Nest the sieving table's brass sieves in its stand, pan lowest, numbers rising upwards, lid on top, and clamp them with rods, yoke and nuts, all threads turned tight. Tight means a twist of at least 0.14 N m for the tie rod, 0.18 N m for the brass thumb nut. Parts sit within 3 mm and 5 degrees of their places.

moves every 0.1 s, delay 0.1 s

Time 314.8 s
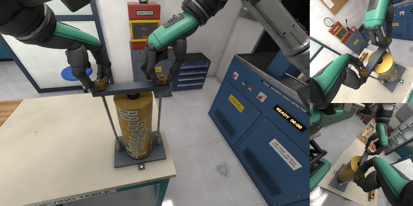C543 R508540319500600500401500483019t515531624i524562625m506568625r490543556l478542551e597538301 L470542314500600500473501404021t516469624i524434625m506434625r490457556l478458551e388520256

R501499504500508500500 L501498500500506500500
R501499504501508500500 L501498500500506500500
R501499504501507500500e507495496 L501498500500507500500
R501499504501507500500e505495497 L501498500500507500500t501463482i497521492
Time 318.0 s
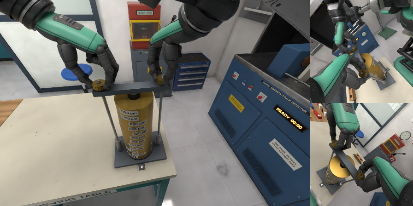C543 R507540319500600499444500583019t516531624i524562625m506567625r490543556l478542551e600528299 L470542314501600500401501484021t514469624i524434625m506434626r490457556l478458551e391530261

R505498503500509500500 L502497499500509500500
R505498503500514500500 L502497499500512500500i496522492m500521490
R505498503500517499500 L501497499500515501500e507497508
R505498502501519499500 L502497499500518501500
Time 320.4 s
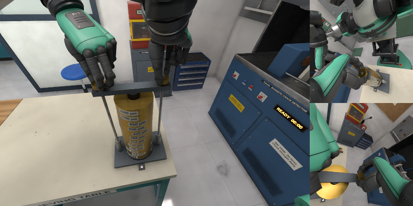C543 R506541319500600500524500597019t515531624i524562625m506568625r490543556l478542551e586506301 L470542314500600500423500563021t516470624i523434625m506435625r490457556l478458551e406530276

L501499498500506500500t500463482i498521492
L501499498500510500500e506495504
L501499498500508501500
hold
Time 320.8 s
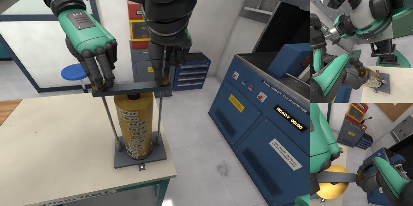C543 R506541319500600500524500597019t515531624i524562625m506567625r490543556l478542551e586507301 L470542314500600500428500569020t518470624i523434625m506436625r490457556l478458551e407529277

Lt497463482
hold
R502499498500500500500 L502499498500500500500
hold
R502499498 L501499498t496462482
hold
R501499499500500500500 L501499499500500500500
hold
Lt495462482
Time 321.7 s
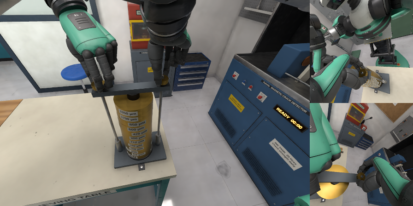C543 R506541319499600501523500597018t514531623i524561625m506568625r490543556l478542551e585507301 L470542314500600499428500569020t517470624i523434625m506436625r490457556l478458551e407529277

hold
R501499499 L501499499500500500500
hold
hold
hold
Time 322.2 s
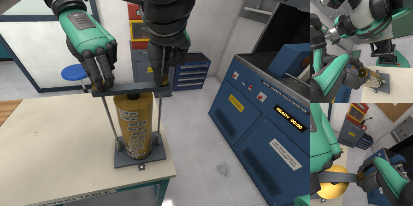C543 R506541319500600501523500597018t514531623i524561625m506568625r490543556l478542551e585507301 L470542314500600499427501569020t516470624i523434625m506436625r490457556l478458551e407529277

hold
Rt503522492i498489496m500488495 Lt496478492i499512496m500510496
Rt500502500i500499500m500499500 L501499498501502501500t500498500i500501500m500501500e500496500
Rt500499500i500501500m500501500 L500499498501503501500t500501500i500499500m500499500e499493499
Rt500499500i500501500m500501500 L500499498t500501500i500498500m500498500e500496500
R500500499t500499500i500502500m500502500 Lt499501499i500498500m500498500
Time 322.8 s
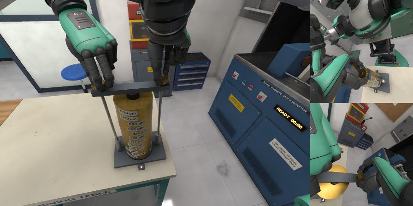C543 R506541319499600500523500597023t514529624i524563625m506570626r490543556l478542551e585507301 L470542314499600500429499570025t516473624i523433625m505434625r490457556l478458551e407527277

Rt500498500i499502500m500502500 Li500497500m500498500
Rt500491500i499509500m500507500r500498502l500499502 Lt499507500i500492500m500492500r500501502l500501501
Rt501493500i499510500r500497504l500498505 Lt499513500i500488500m501488500r500502506l501502505
Ri500506500m500502500r500498506l500499504 Lt500510500i500492500m501491500r500501504l500501504
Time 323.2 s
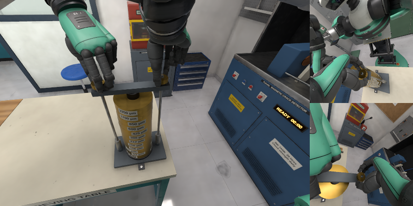C543 R506541319500600500523500597037t514522624i523572625m506576626r490541558l478540553e585507301 L470542314499600500429499570041t515481624i523424625m506426625r490458558l478459553e407527277

Rm500498500 Lt500505500i500497500r500502506l501502504
Rm500496499r500500502l501500502 Lt500500501r500501505l501502503
Ri500499500r500500502 Lt500499500r500502503l501501503
Rm500499500r500500502l500500502 L500499500t500499500r500500502
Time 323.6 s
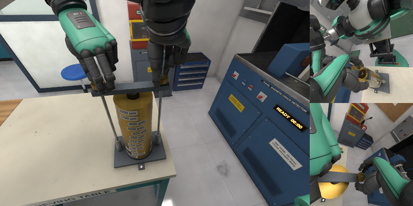C543 R506541319500600500523500597038t515521624i524573625m506573625r490540562l478540556e585507301 L470542314499600500429499570049t515485625i523421625m506422625r490460564l479462557e407527277

Rr500500502l500500502 Le499496499
Rr500500502 L500497500l500500501
Rr500500502 L500493499
Rl500499501 L499487499
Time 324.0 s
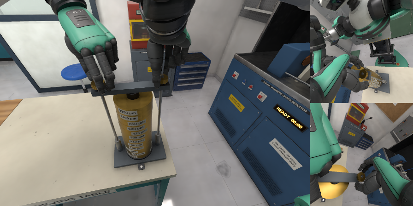C543 R506540319500600500523500597037t515521624i523573625m506573625r490540565l478540558e585507301 L470541314499600500429499570048t515485624i523421625m506422625r490460566l479461559e407526277

L498480499
L493478498e501489499
L484480496e494489493
Rl501500500 L474483495e488491489
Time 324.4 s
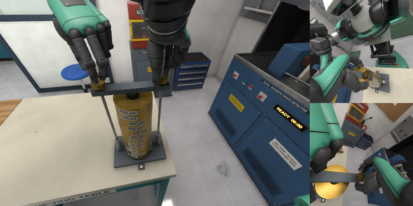C543 R506541319499600500523500597037t515521624i523573625m506573625r490540566l478539559e585507301 L468533313499600500429499570048t515485624i523421625m506422625r490460566l479461559e407523277

L465485493e482486483
L463489493e479481478
L466489494e482475475
L473492495e487476478
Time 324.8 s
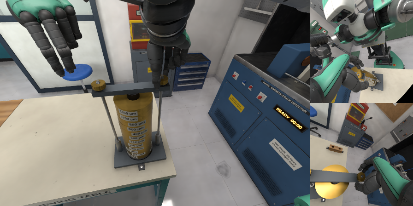C543 R506541319500600500523500597037t515521624i523573625m506573625r490540566l479539559e585507301 L452528310500600500429500570048t515485624i523421625m506422625r490460566l479461559e399515268

L482495496e492485485
L490497498e496492491
hold
L499500500500500500500
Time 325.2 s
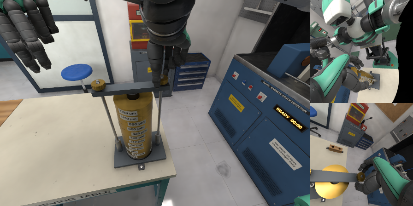C543 R506541319499600500523500597037t515521624i523573625m506573625r490540566l479539559e585507301 L447525309500600500429500570048t515485624i523421625m506422625r490460566l479461559e397510263

hold
hold
R503499499500496499500e507495495 L501499500
R505498499500491499500e514492490
R505497499500488500500e516492488
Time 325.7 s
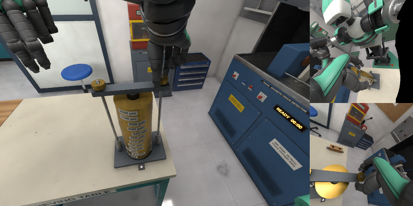C543 R506541319500600500521500598037t515521624i523573625m506573625r490540566l479539559e586506301 L447526309500600500429500570048t515485624i523421625m506422625r490460566l479461559e397510263

R503498500500488501500e515493488
R501499500500487500500
R500499500500487500500
R500499500500487500500
